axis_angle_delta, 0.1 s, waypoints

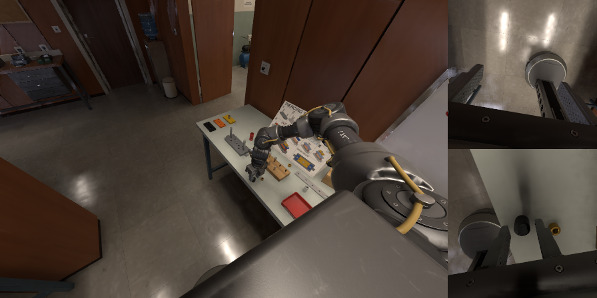R 458 -409 34, 0 0 -100, 6 -100 0, 37. L 466 429 470, 0 0 -100, 0 -100 0, 110. Base. Head -28 46. Camera 122 -38 753, 61 -33 -72, -47 -88 0

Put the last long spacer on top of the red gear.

right position: 0.0 0.0 -1.5; rotation: -0.11 -0.97 -0.21 0.4
left position: 0.0 0.0 0.0
base: 0.0 0.0 0.0
head: 0.6 0.3
